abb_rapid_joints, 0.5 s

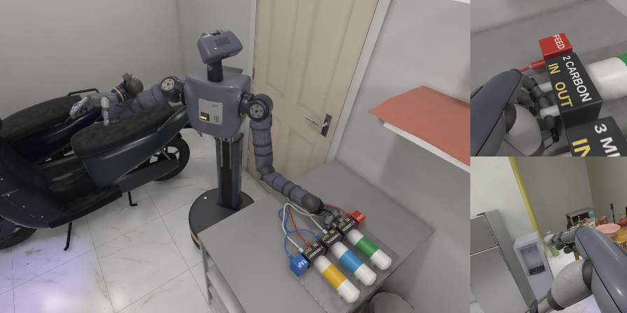R joints 54 55 -17 143 18 -108 106, 494 -315 499, 88 17 -43, 34 -87 35, 96, tips 15 -12 123, 21 106 124, 4 106 125, -13 107 122, -28 104 102. L joints 12 11 51 93 -43 -91 100, 285 673 23, 20 36 -91, 88 -48 0, 2, tips 17 -35 106, 18 -58 107, 7 -45 63, -10 -43 56, -22 -42 51. Torso joints 774. Camera 1070 480 1058, -69 -26 -67, -36 93 1
T_ROB_R: MoveAbsJ [54.5,54.8,-17.4,143.0,18.4,-108.0,106.5], vmax, fine, tool0;
T_ROB_R: g_MoveTo 96.0;
T_ROB_R: Set_thumb [14.9,-12.0,123.1];
T_ROB_R: Set_index [21.1,105.7,124.2];
T_ROB_R: Set_middle [3.9,106.3,125.3];
T_ROB_R: Set_ring [-12.5,106.7,121.6];
T_ROB_R: Set_little [-28.1,104.4,102.2];
T_ROB_L: MoveAbsJ [11.9,10.9,51.0,93.0,-42.7,-90.7,99.9], vmax, fine, tool0;
T_ROB_L: g_MoveTo 1.7;
T_ROB_L: Set_thumb [16.7,-34.7,105.9];
T_ROB_L: Set_index [18.5,-57.6,107.2];
T_ROB_L: Set_middle [6.8,-45.3,62.8];
T_ROB_L: Set_ring [-9.8,-43.2,56.1];
T_ROB_L: Set_little [-21.9,-41.7,50.7];
Set_torso [774.5];

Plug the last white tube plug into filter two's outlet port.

T_ROB_R: MoveAbsJ [54.3,54.9,-17.1,143.0,18.5,-107.9,106.5], vmax, fine, tool0;
T_ROB_L: MoveAbsJ [11.1,10.3,51.0,94.4,-42.2,-90.4,99.0], vmax, fine, tool0;
T_ROB_L: g_MoveTo 0.0;
T_ROB_L: Set_thumb [21.0,-55.5,93.0];
T_ROB_L: Set_index [22.5,-39.5,95.3];
T_ROB_L: Set_middle [6.8,-45.3,61.8];
T_ROB_L: Set_ring [-10.8,-43.2,55.1];
T_ROB_L: Set_little [-21.5,-41.7,50.6];
